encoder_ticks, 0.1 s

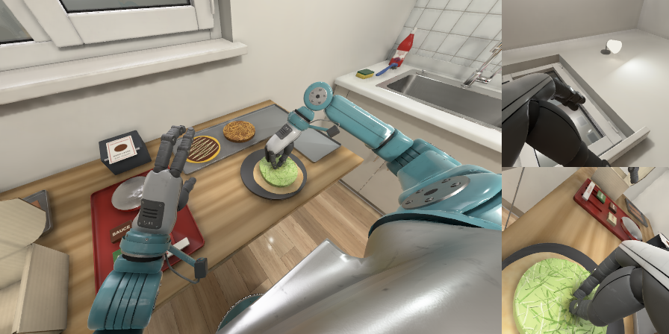R joints 27 63 -8 112 99 -86 -51, 410 -314 46, -1 0 -100, 18 98 0, 0, tips 15 36 124, 17 51 125, 6 45 63. L joints 15 9 -46 134 -17 -16 18, 413 -72 209, 75 -64 -20, -8 22 -97, 96, tips 15 12 123, 21 -106 124, 4 -106 125. Torso joints 243. Base. Head -34 49. Camera 159 -44 445, 55 -37 -75, -56 -83 0
2357,2759,1956,3322,3170,1067,1466,0,15,36,124,17,51,125,6,45,63,2214,2152,1527,3574,1852,1863,2247,96,15,12,123,21,-106,124,4,-106,125,243,0,0,2048,1657,2602

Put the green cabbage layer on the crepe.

2349,2757,1955,3320,3164,1073,1460,0,16,45,121,19,41,121,6,45,63,2214,2152,1528,3573,1851,1864,2247,96,15,12,123,21,-106,124,4,-106,125,243,0,0,2048,1658,2602
